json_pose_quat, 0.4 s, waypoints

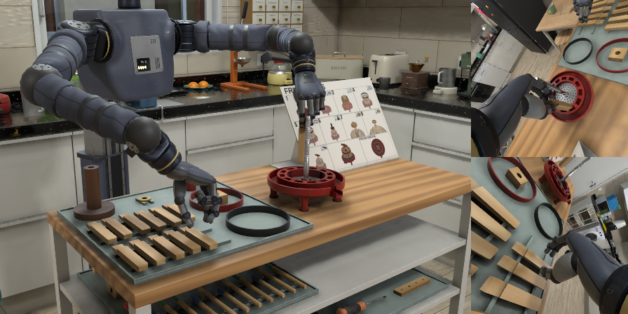R 638 -375 65, 25 -8 -97, 30 95 0, 29, tips 15 25 124, 24 69 125, 7 69 125, -10 41 66, -21 39 60. L 633 76 199, -1 7 -100, -67 74 6, 3, tips 15 -39 125, 22 -57 123, 4 -57 121, -10 -40 66, -21 -39 59. Base. Camera 1328 -1183 499, -57 78 -27, 81 59 0
{"right": {"position": [0.638, -0.375, 0.065], "rotation": [0.130, 0.151, 0.980, -0.019], "gripper": 0.029, "thumb": [0.015, 0.025, 0.124], "index": [0.024, 0.069, 0.125], "middle": [0.007, 0.069, 0.125], "ring": [-0.010, 0.041, 0.066], "little": [-0.021, 0.039, 0.060]}, "left": {"position": [0.633, 0.076, 0.199], "rotation": [0.010, -0.356, 0.934, 0.036], "gripper": 0.003, "thumb": [0.015, -0.039, 0.125], "index": [0.022, -0.057, 0.123], "middle": [0.004, -0.057, 0.121], "ring": [-0.010, -0.040, 0.066], "little": [-0.021, -0.039, 0.059]}, "base": [0.000, 0.000, 0.000]}

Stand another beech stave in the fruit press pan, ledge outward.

{"right": {"thumb": [0.016, 0.025, 0.124], "middle": [0.007, 0.068, 0.125]}, "left": {"position": [0.633, 0.076, 0.193], "rotation": [0.011, -0.355, 0.934, 0.036], "gripper": 0.000, "thumb": [0.015, -0.052, 0.120], "index": [0.021, -0.052, 0.121], "middle": [0.004, -0.054, 0.120], "ring": [-0.010, -0.041, 0.066]}, "base": [0.001, 0.000, 0.000]}
